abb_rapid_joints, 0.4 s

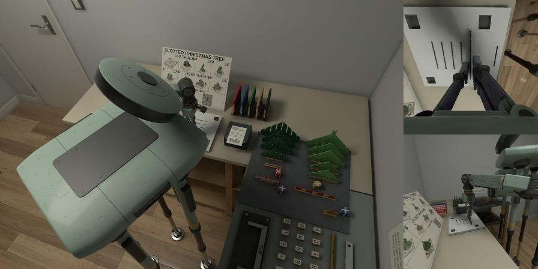R joints -114 99 70 141 68 95 35, 440 185 92, 0 0 -100, -91 -42 0, 8. Torso joints 605. Base. Camera -105 -533 1097, 41 49 -77, 70 -71 -9
MoveAbsJ [-113.7,99.2,69.9,141.2,68.3,95.0,34.7], vmax, fine, tool0;
g_MoveTo 8.0;
Set_torso [605.2];
Set_base [0.0,0.0,0.0];

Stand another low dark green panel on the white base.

MoveAbsJ [-110.6,103.5,62.5,138.8,60.1,96.9,31.5], vmax, fine, tool0;
g_MoveTo 14.0;
Set_base [-0.2,0.2,0.0];
